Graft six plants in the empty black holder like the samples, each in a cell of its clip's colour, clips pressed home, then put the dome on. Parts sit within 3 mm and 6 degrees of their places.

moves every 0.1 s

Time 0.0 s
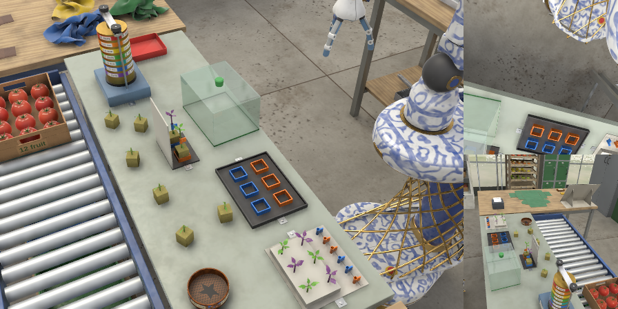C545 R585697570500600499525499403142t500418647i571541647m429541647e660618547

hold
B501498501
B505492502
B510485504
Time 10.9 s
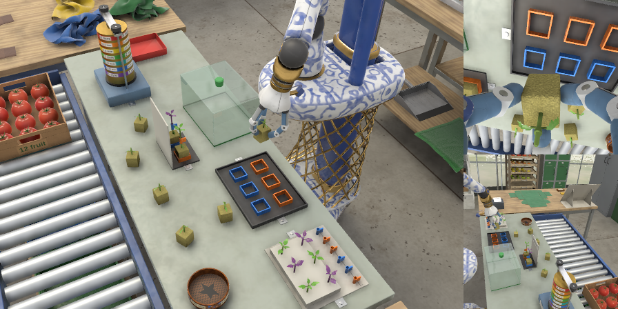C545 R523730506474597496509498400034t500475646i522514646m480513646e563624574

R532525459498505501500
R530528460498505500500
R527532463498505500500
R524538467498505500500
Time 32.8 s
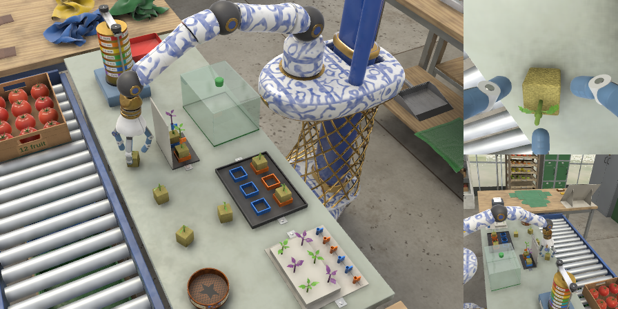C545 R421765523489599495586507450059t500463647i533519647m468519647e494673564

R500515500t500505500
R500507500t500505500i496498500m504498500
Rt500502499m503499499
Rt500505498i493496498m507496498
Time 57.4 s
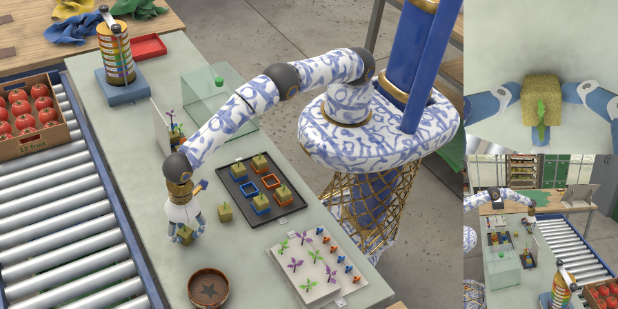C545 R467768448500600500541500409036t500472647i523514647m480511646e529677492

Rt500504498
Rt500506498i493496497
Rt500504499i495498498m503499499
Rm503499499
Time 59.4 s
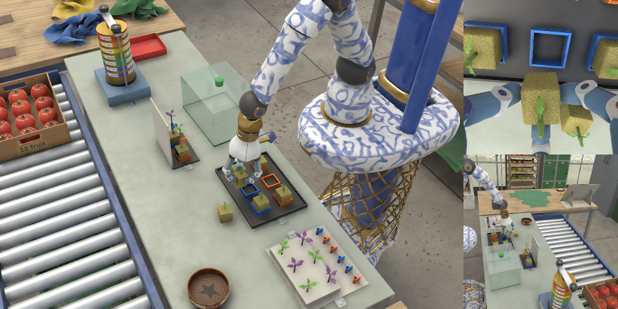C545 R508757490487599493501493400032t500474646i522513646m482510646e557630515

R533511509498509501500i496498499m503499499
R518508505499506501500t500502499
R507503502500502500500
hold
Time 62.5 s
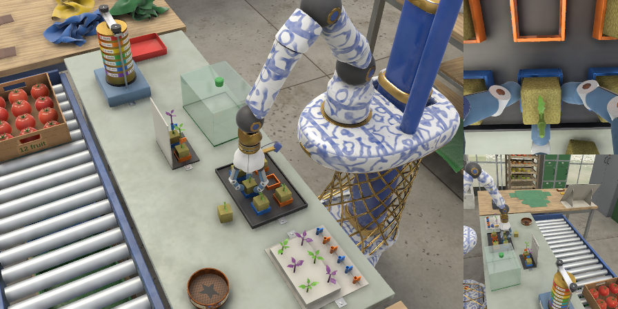C545 R512767490501600500491500400036t500472646i524515647m481511646e551636509

Rt500494500i505502500m493504500
Ri505502500m491505500
Rt500497500
R500497500
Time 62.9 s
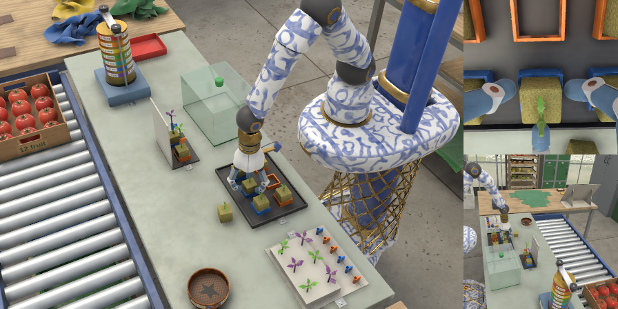C545 R512767490501600500491500400049t500466646i529517647m473516646e551636509

R499483500500498500500t500495500i505503500m494504500e511492504
R498469498500495500500
R496468493500490500500
R492475488500486500500
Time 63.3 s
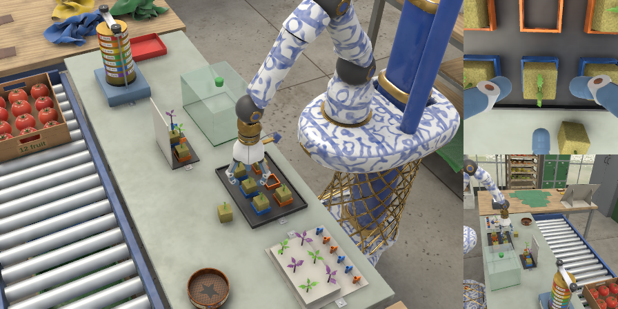C545 R511757489501600500499500400060t500462646i533519647m467519646e556632512

R487483483500483500500
R486487480500483500500
R485492478500483500500
R484495477500483501500
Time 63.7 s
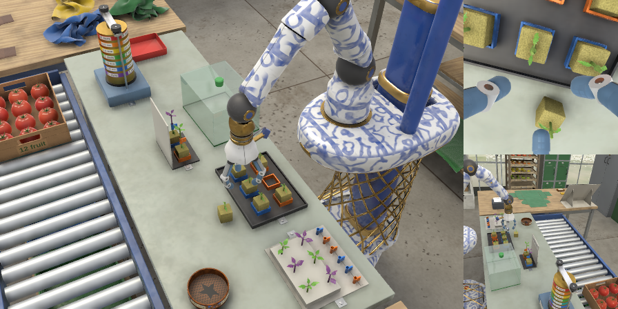C545 R506751481501600500523500403061t500461646i533520647m467520646e555633512

R483498477500483501500
R484501477500483500500
R485505479500483500500
R486507481499483501500
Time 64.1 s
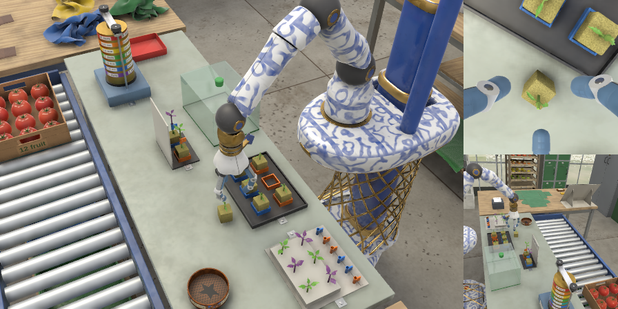C545 R499751472501600501547500412061t500461646i533520647m467520646e550638508

R490509486499483501500
R494509492499484501500
R498507496499490500500
R499502499
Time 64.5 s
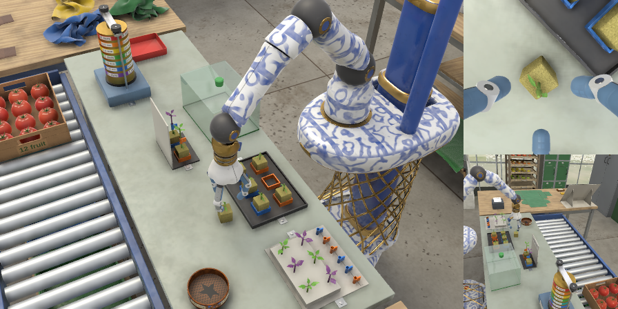C545 R495755467500600500565500424061t500461646i533520647m467520646e545642506

hold
hold
R499510501
R499520501
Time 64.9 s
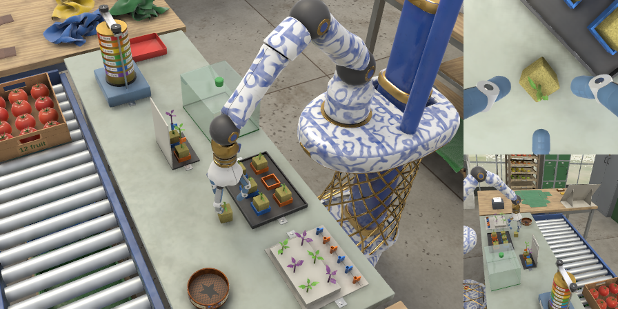C545 R495758468500600500565500424061t500461646i533520647m467520646e545643506

R499526501
R500525501500499501500t500502500i498498500m501499500e494512490
R500520500t500504500i496497500m503498500
R500515500500500500500t500504500i496497500
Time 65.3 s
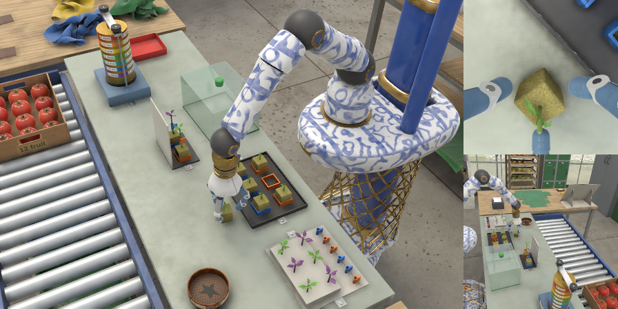C545 R495767467500600500566500424056t500464646i531518647m468519646e542648502

R500508501t500504500i495498500m503498500
Rt500504500i496498500m503498500
Rm503498500
Ri497498499m503498500
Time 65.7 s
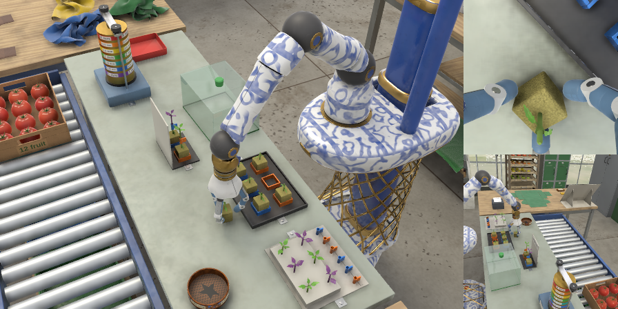C545 R495768468500600500565500424047t500468646i527516647m472517646e541649502

Rt500505499i493496498m506496499
Rt500504500i496498500m503498500
R500500500t500504501i497498501m503498501
Rt500498501i498499501m498501501
Rt500501500i499499500m502499500
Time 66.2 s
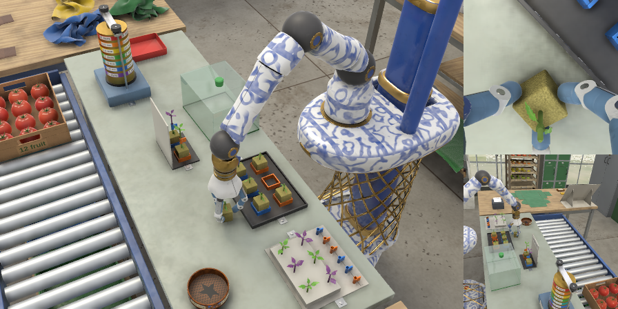C545 R495768468500600500565500424040t500471647i522513647m474515647e541649502

Rt500504498i496497498m506496498
Rt500503499i498499499m504498499
Rt500504499i497498499m504497499
hold
Rt500504499i496498499m504497499
Rm504497498
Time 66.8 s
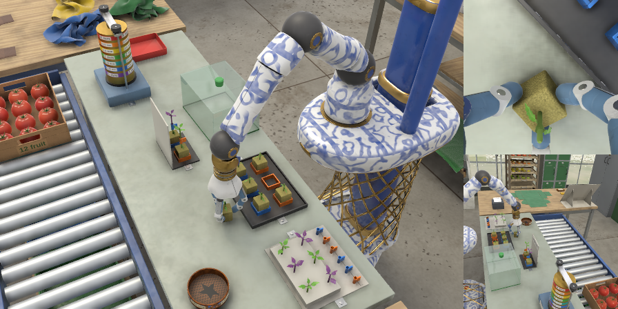C545 R495769468500600500565500424037t500473646i521512646m476514647e541649502

hold
R500496500i496498498m505498498
R502480502501499499500
R506463506501497498500
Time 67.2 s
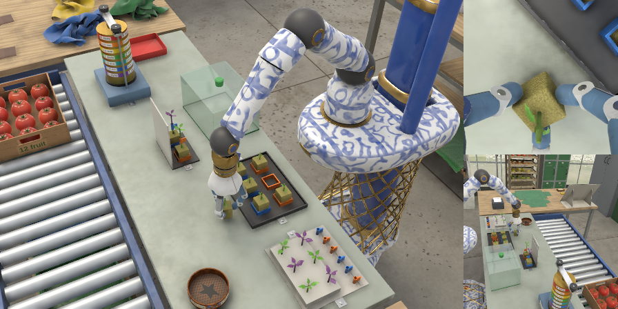C545 R496763468501600500566500425035t500473646i520512646m477514646e542647503

R515455514501497497500
R523456522501497496500t500504499i496497499m504497499
R531465529502496496500t500505499
R537475534502496496500t500505498i495496498
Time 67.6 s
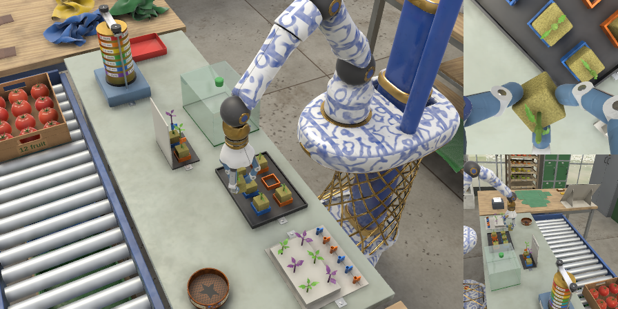C545 R506747478505600502570498428035t500473646i520512646m478514646e551634513

R540488537502496496500
R541500538502496496500m504496498
R539515536502496496500
R535526533502496495500
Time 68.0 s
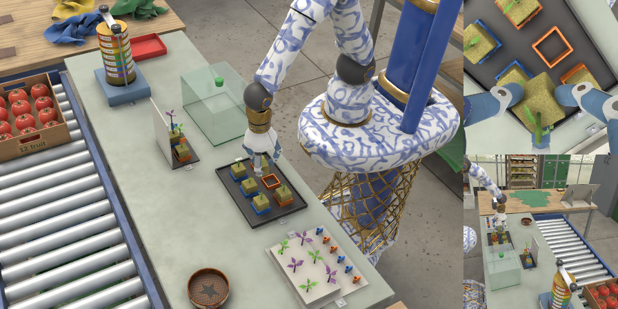C545 R523749493509599504574496432034t500474646i520511646m478513646e560626522

R525533523502496495500e492506493
R514533514502496496500
R507522506
hold
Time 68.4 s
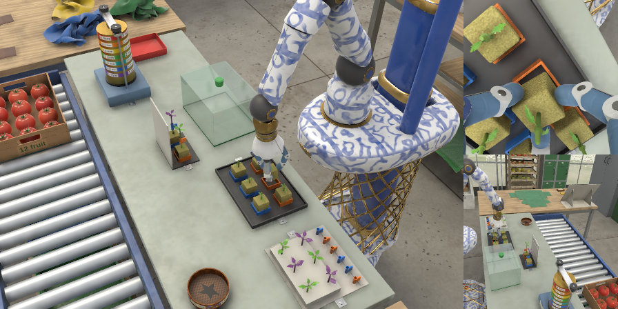C545 R529760498514599506576494436034t500474646i520511646m478513646e556630519

hold
Ri496496498m505498499
hold
hold
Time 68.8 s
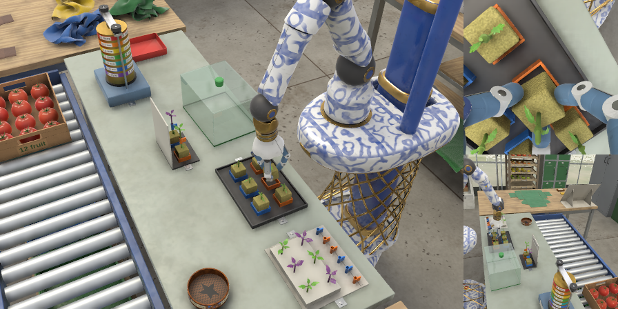C545 R529760499514599506576494436034t500474646i520511646m478513646e556630519

R500503500500496499500t500502499i498498499m502499499
R501507500500493499500
R501508500500494500500
R500507500
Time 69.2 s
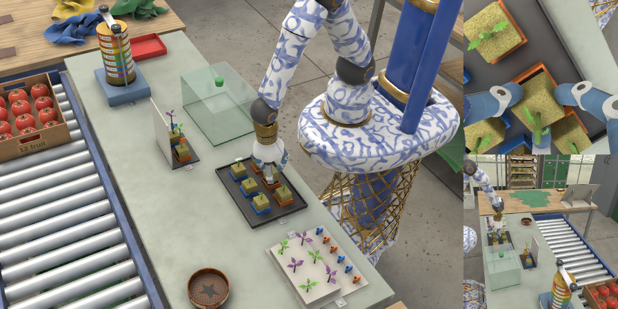C545 R529763499514599508581493441034t500473646i520511646m478514646e554631518

R498504499
R496502498499500500500
R499502500498500503500
R502504502496500507500
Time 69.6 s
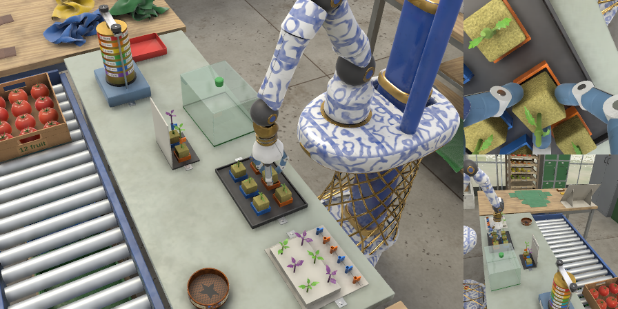C545 R529764498511599506581494441034t500474646i520511646m478514646e553631517

R504506502496500509500t500503500i496498499m502497499
R504507502496500508500i497498499m501497499
R503506501497500505500
R502504501498500503500m502498499
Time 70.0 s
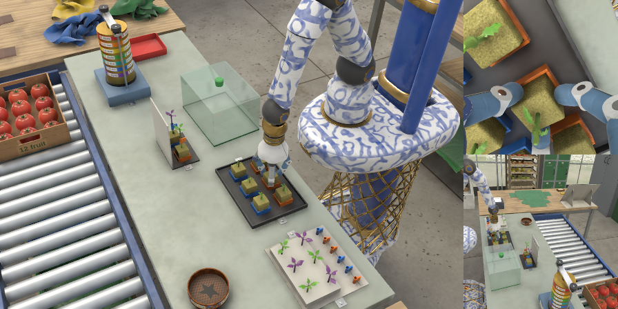C545 R530767499501600501581499442034t500473646i520511646m477513646e555630518

R501502500499500502500
hold
R500500500
Ri497498499m503497499
Ri498499499m502498499
R500499500t500501500i499500500m501499500
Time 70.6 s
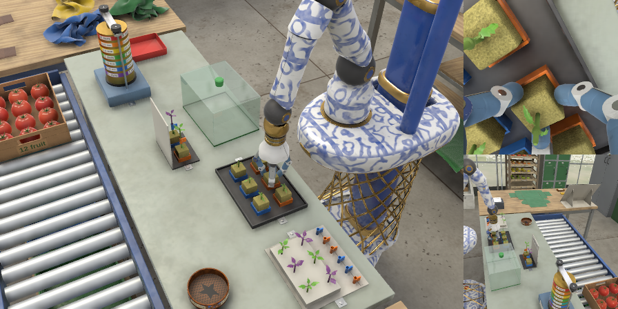C545 R530767499500600500581500442034t500474646i520511646m477513646e555630517

R500498500t500499500i501500500m499500500
R500498500t500499500i502500500m499501500
Rt500498500i502501500m498501500
Rt500497500i503502500m498501500
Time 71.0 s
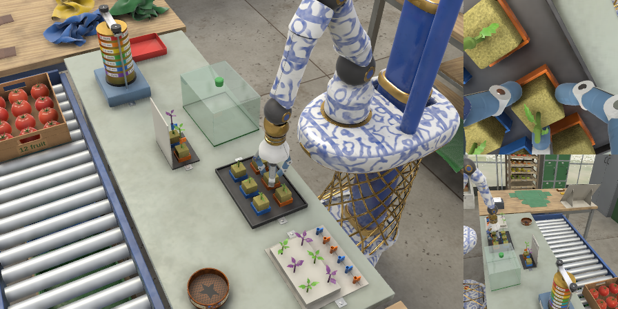C545 R530767499500600500581500442038t500472647i521512646m476515646e556630518

Rt500495500i506504500m495503500
Ri507504500
Rt500497500i506503501
R500496500t500504500i498499501m502498501
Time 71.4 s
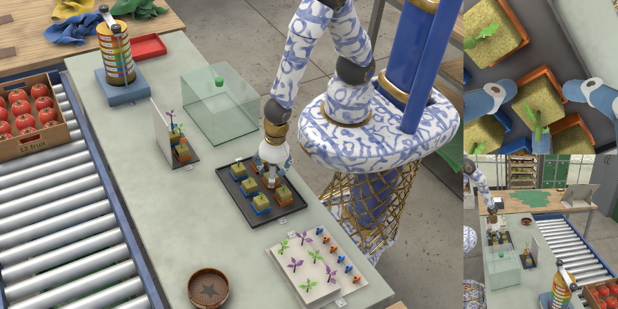C545 R530767499500600500581500442049t500467647i528516646m471517646e556630518

R500479500t500510500i492495501m508495501
R501461499500501500500t500512500i490494500m510494500
R506453491500504500500t500512500i489494500m511493500
R512455480500507500500t500504499i494497498m506497498
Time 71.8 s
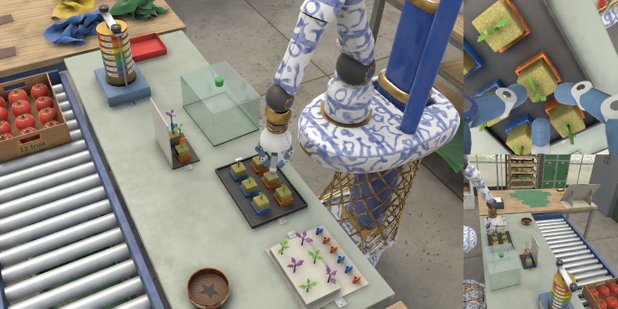C545 R531753497499600500580500440027t500479647i519510647m480511647e566624525

R519469467500511499500t500515493i481489490m519489490
R524484457500515499500t500503500i497499500m503498500
R527495452500516499500t500507497i491495496m509495496
R528499451500516500500t500515492i482490488m518490488
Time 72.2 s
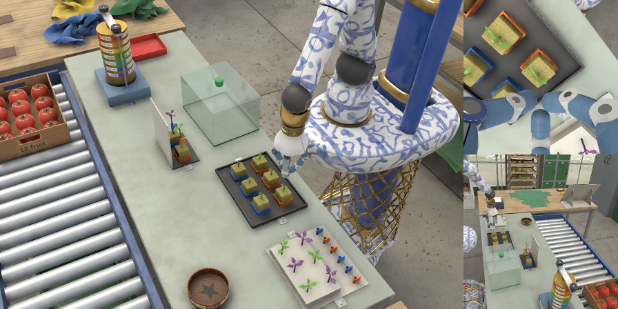C545 R540745481500600500566500425007t500487644i509505644m490506644e573622524

R529500452500516500500t500500501i500500501m500500501
R528501451499517499500t500505498i492496496m508496496
R528501452499517499500t500493504i508505505m493505505
R528500452499516500500
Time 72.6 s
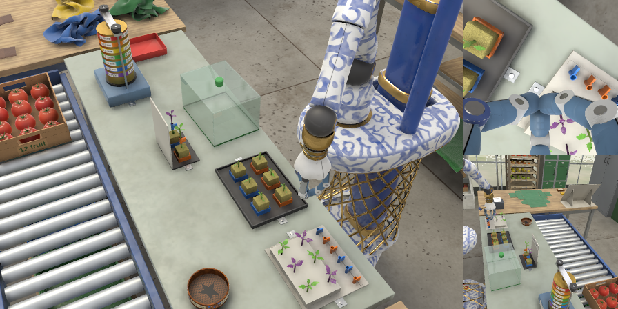C545 R552745460500600501546501411001t500490644i506503643m493503643e575626513

R528500452499516500500e512512471
R527501452499516500500
R527501452499516500500
R527500453499516500500
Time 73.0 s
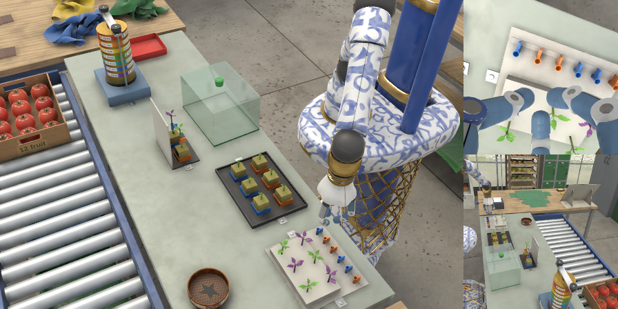C545 R563745439500600501524501403014t500485647i513507647m487508647e580632500

R528500453499516500500
R527503453499516500500
R525515457499516500500
R520527464499514500500
